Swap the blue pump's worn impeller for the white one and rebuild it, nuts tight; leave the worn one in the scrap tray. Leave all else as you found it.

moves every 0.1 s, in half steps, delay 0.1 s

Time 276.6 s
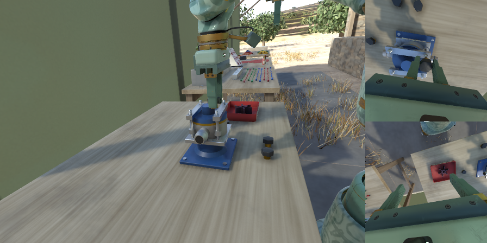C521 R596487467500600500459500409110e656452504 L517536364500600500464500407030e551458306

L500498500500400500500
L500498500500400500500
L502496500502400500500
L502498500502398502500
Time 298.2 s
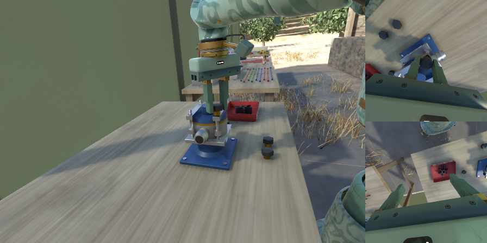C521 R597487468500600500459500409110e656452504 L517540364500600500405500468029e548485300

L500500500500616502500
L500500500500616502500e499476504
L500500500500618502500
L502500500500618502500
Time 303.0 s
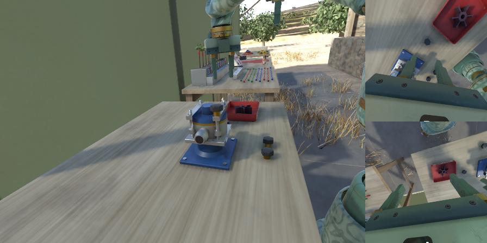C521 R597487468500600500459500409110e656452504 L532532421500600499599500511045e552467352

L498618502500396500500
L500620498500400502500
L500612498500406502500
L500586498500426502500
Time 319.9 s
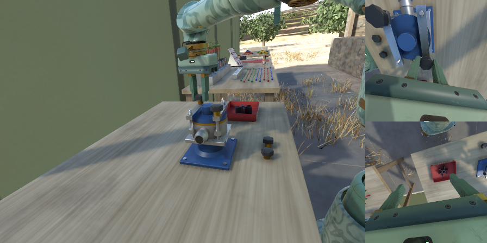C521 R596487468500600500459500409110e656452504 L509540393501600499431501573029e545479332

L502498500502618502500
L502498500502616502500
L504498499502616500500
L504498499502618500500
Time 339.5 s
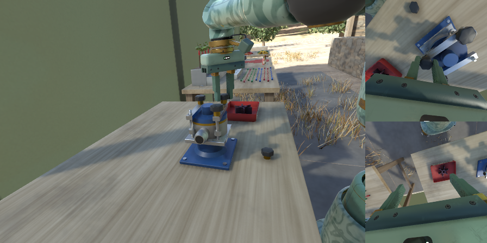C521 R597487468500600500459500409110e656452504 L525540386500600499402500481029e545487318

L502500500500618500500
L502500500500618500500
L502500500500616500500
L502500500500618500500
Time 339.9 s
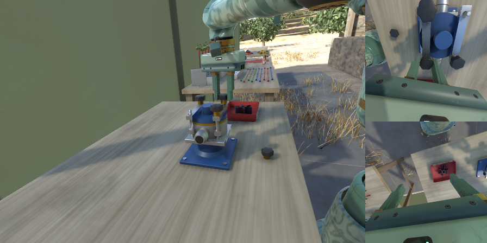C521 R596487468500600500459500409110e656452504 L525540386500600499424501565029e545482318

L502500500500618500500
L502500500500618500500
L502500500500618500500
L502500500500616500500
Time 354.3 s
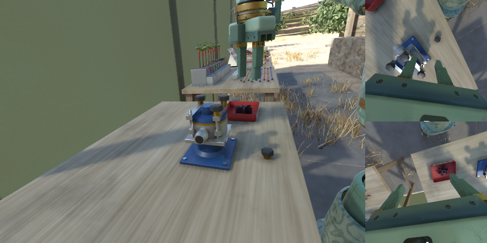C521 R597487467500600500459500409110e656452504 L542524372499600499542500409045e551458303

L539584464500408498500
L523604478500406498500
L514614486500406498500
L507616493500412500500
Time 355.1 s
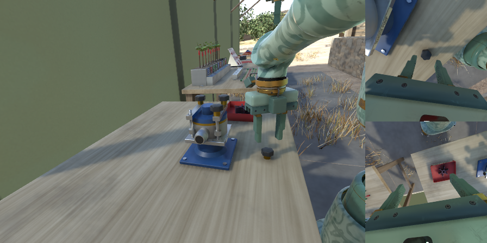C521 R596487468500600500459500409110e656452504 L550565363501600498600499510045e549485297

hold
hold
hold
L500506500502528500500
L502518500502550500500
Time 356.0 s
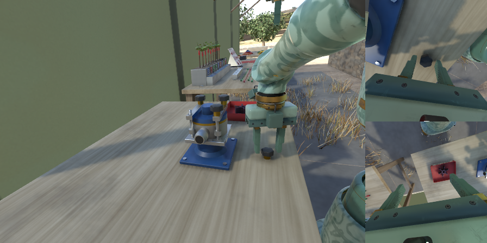C521 R596487468500600500459500409110e656452504 L550574364500600499600500491045e549489299

L502502500500500500460
L502498500500500500460
L500498500
hold
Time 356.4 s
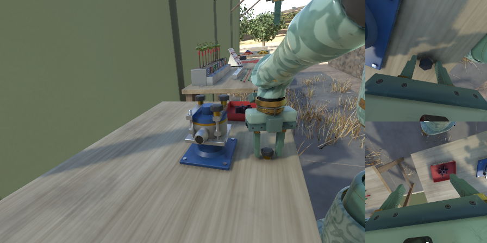C521 R597487468500600500459500409110e656452504 L550576364500600499600500491045e549490299

L500500500500500500490
L502494500500496500490
L502472500500478500490
L500444500500454500500
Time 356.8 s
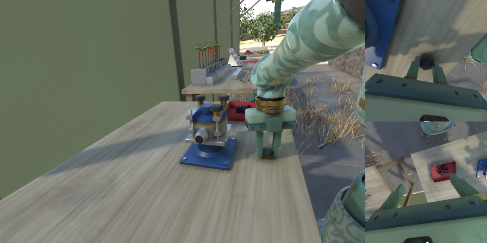C521 R596487468500600500459500409110e656452504 L550575364500600499600500492030e549490299

L500420500500426500500e504466485
L502404500500406500500
L502400500500398500500
L500400500500396500500
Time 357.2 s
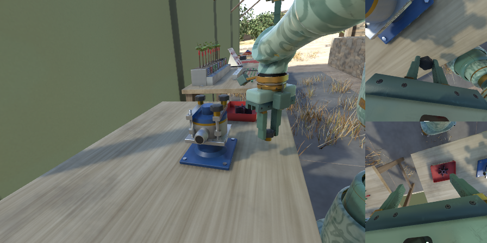C521 R596487468500600500459500409110e656452504 L550559364500600500590500543030e550484295

L500400500498396498500
L494404501498396498500
L479422505500396500500
L459444508500396500500
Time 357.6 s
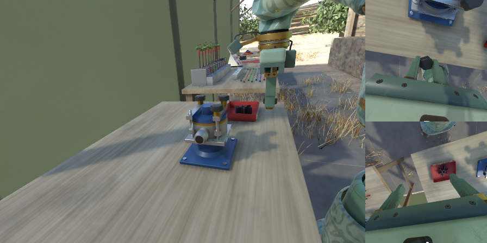C521 R597487468500600500459500409110e656452504 L549537364500600499531501595030e551477293

L433468510500398500500
L413486513500396500500
L405498514500396500500
L401500514500398502500
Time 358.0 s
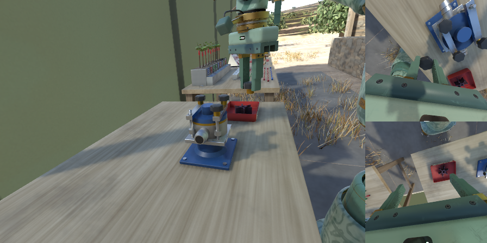C521 R597487468500600500459500409110e656452504 L536529366501600499454501589030e550477296

L399500515498396502500
L399502515498396502500
L409506513500398502500
L421512509500400502500
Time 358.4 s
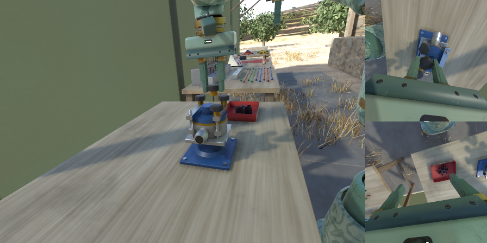C521 R596487468500600500459500409110e656452504 L513529369501600499404502529030e547479307

L444522506500418502500
L468530505498442502500
L484520502498468502500
L496508499500490502500
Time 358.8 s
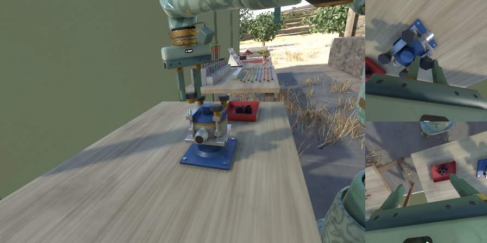C521 R596487468500600500459500409110e656452504 L501533371501600499406501467029e545483315

hold
L502498500
L502500500
L502510500
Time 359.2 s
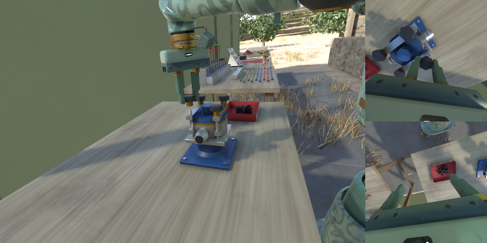C521 R596487467500600500459500409110e656452504 L500534371500600499407500463029e545484315

L502520500
L500524500
L500520500500508502500
L502510500500550502500
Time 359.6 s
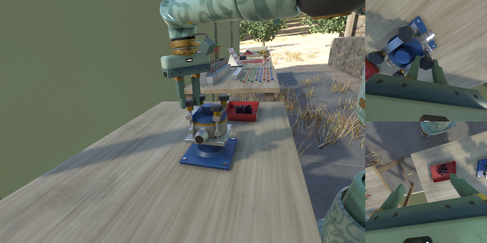C521 R596487468500600500459500409110e656452504 L500538371500600499407500463029e545486315

L502502500500594500500
L502500500500612500500
L502500500500618500500
L502500500500616500500
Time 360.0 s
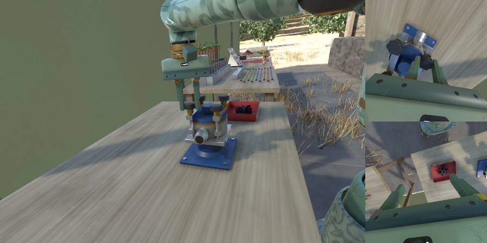C521 R596487468500600500459500409110e656452504 L500539371500600499402500522029e545484315

L502500500500616500500
L502500500500618500500
L502500500500618500500
L502500500500616502500
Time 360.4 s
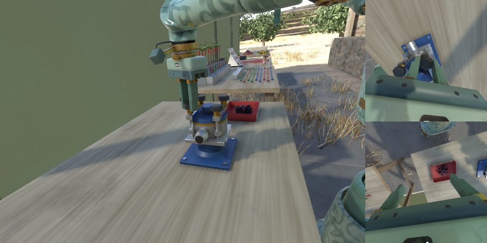C521 R596487468500600500459500409110e656452504 L500540371500600499456501590029e545481315

L502500498500616502500
L502500498500618500500
L502500498500618500500
L502498500500618500500
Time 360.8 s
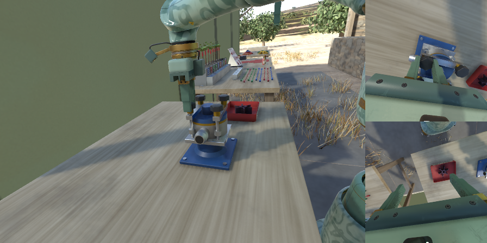C521 R596487468500600500459500409110e656452504 L500540371500600499542501591029e545478316

L502498498500616500500
L502498498500616500500
L502498498500616502500
L502498498500618502500
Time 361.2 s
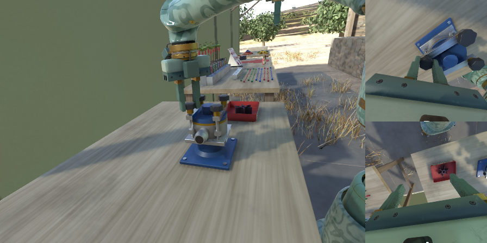C521 R596487468500600500459500409110e656452504 L500540371500600499597500524029e545476316

L502498498500618500500
L502498498498616500500
L502498498500616502500
L502498498500616502500
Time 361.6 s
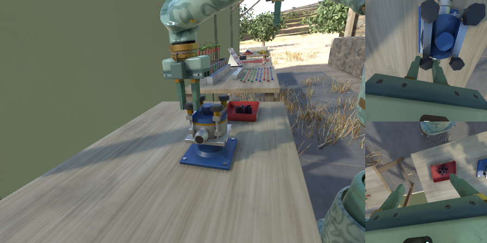C521 R596487468500600500459500409110e656452504 L500540371500600499579499439029e545474316

L502498498500616502500
L502498498500618502500
L502498498500610502500
L502498498500568500500
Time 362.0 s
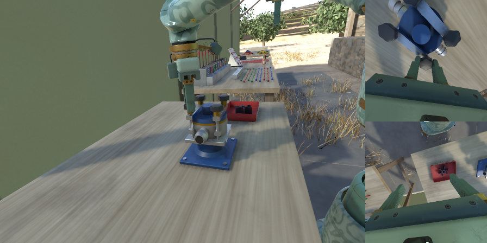C521 R596487468500600500459500409110e656452504 L500540371500600499501499400029e546472317

hold
hold
hold
L502498498500450500512
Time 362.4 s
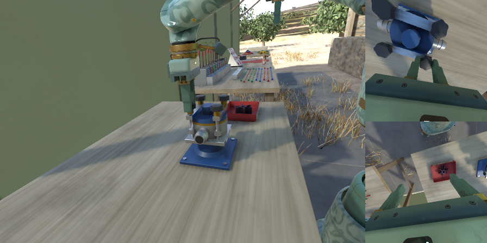C521 R596487468500600500459500409110e656452504 L500540371500600499472499404029e546472317

L502498498500400500500
L502498498500382500500
L500498500500382500500
L500498500500384500500
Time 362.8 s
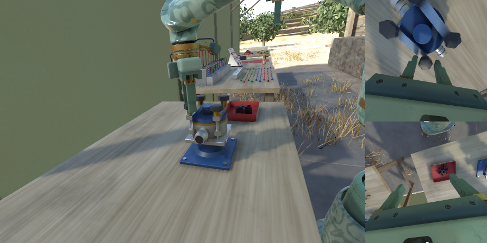C521 R596487467500600500459500409110e656452504 L500540371500600499531499405041e546473316

L502498500500382500500
L500498500500382500500
L500500500500382500500
L502500500500384500500
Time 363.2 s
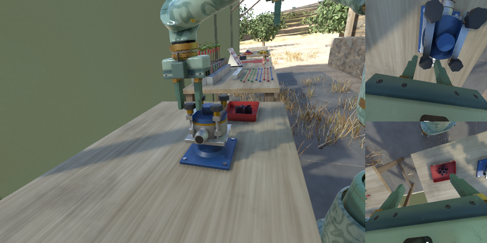C521 R597487468500600500459500409110e656452504 L500540371501600499597499475041e545475316

L500498500500384502500
L500498500500382502500
L502500500500382500500
L502500500500384500500
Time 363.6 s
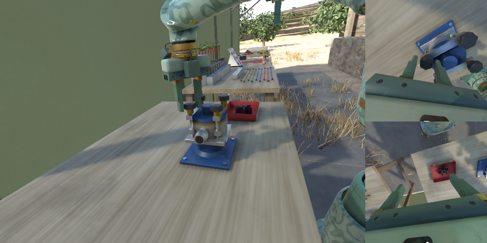C521 R596487468500600500459500409110e656452504 L500539371500600499586501551041e545476316

L500500500500384500500
L502500500500382500500
L502500500500382500500
L500498500500384500500
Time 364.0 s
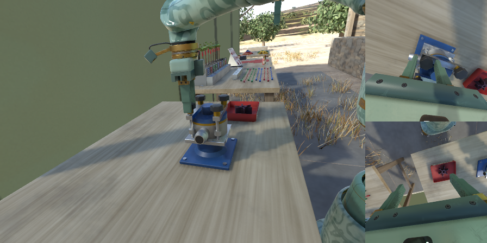C521 R596487468500600500459500409110e656452504 L500540371500600499514501599041e545478316

L500498500500384500500
L502500500500384500500
L502500500500382500500
L500500500500382500500
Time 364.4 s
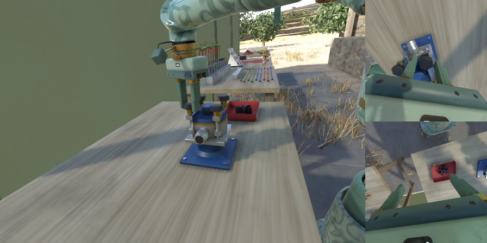C521 R596487468500600500459500409110e656452504 L500540371500600499432501573041e545481315

L500498500500384500500
L500498500500384500500
L502500498500384500500
L502500500500384500500
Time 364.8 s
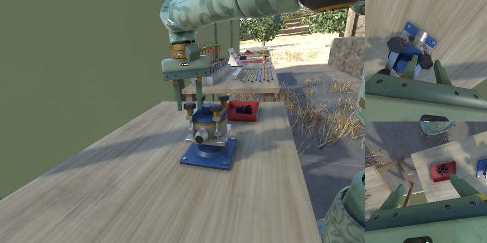C521 R596487468500600500459500409110e656452504 L500540371500600499400500492041e545484315

L502500500500400500460
L500498500500482500500
L502498500500570500500
L502498500500610500500
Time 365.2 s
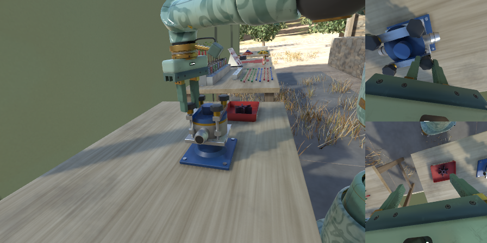C521 R596487468500600500459500409110e656452504 L500540371500600499420499440029e545486315

L502498500500618500500
L502498500500618500500
L502498500500616500500
L502498500500616500500
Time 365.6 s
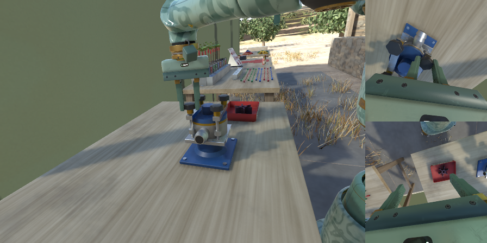C521 R596487468500600500459500409110e656452504 L500540371500600499402500522029e545483315

L502498500500618500500
L502498500500618500500
L502498500500618500500
L502498500500616500500
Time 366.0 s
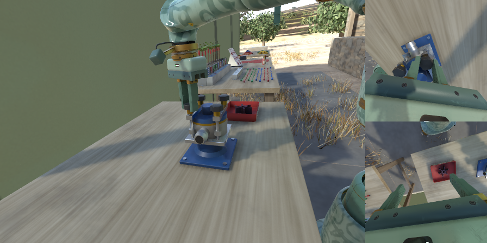C521 R596487468500600500459500409110e656452504 L500540371500600499456501590029e545480316

L502498500500618502500
L502498500500616500500
L502498500500616500500
L502498500500618500500
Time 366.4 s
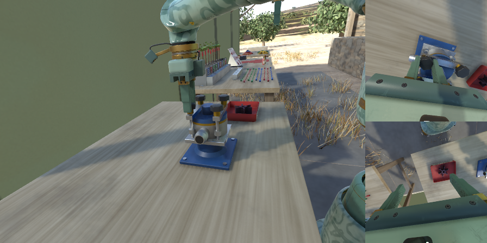C521 R596487468500600500459500409110e656452504 L500540371500600499542501591029e545477316

L502498500500618500500
L502498500500616500500
L502498500500616500500
L502498500500618500500
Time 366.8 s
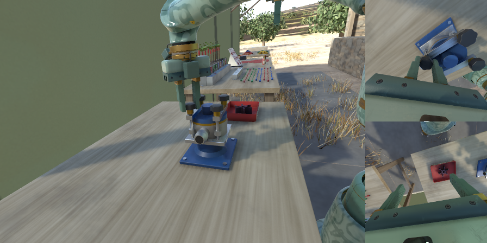C521 R596487468500600500459500409110e656452504 L500540371500600499597500524029e545475316

L500498500500618500500
L500498500500618500500
L502498500500618500500
L500498500500616500500
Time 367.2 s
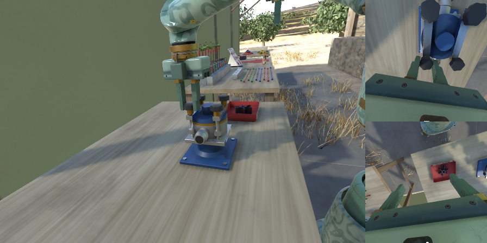C521 R596487467500600500459500409110e656452504 L500540371500600499579499439029e545474317

L500498500500616500500
L500498500500618502500
L500498500500602500512
L500498500500518500500
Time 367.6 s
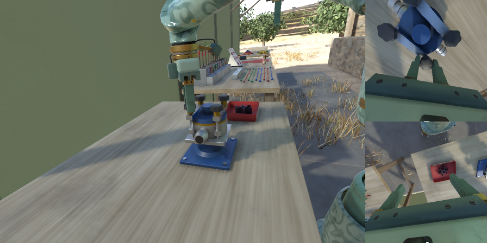C521 R596487468500600500459500409110e656452504 L500540371500600499501499400029e546472317

L500498500500428500500
L502498500500390500500
L502498500500382502500
L502500498500382500500
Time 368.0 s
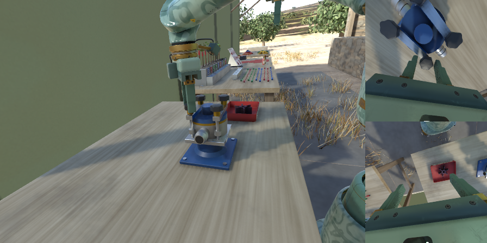C521 R596487468500600500459500409110e656452504 L500540371500600499530499405041e546472317

L500500498502384500500
L500500500500382500500
L502500500500382500500
L502498500500384500500
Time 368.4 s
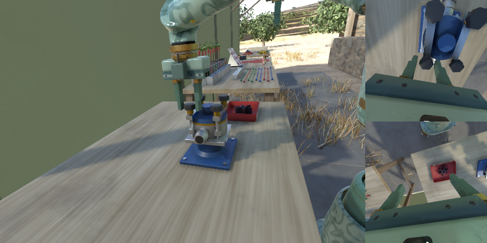C521 R596487468500600500459500409110e656452504 L500540371500600499593499464041e545474317

L502498498500384500500
L500498500500382500500
L500500500500384500500
L502500500500384500500
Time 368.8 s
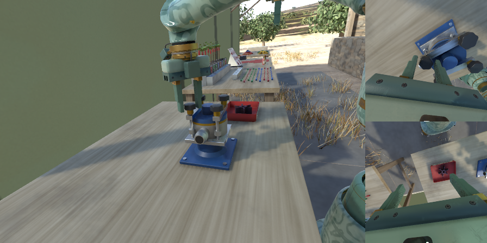C521 R596487468500600500459500409110e656452504 L500540371500600499586500551041e545476316

L502500498500384500500
L500498500500382502500
L500498500500384500500
L502500500500384500500e500518498
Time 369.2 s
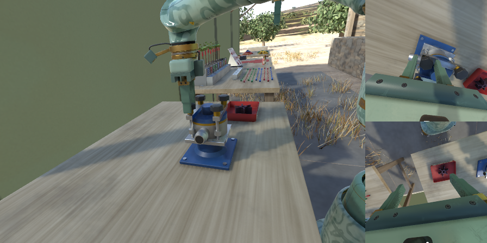C521 R596487468500600500459500409110e656452504 L500540371500600499514501599041e545478316

L502500500500382500500
L502500500500382500500
L500498500500384500500
L500500500500384500500
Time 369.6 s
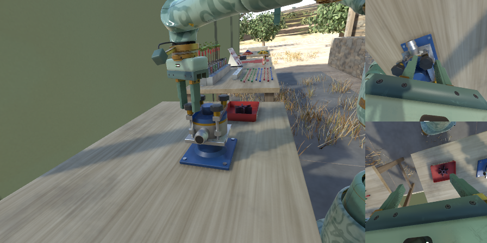C521 R596487468500600500459500409110e656452504 L500540371500600499432500573041e545481315

L502500500500382500500
L502500500500384500500
L502498498500384500500
L500498500500384500500
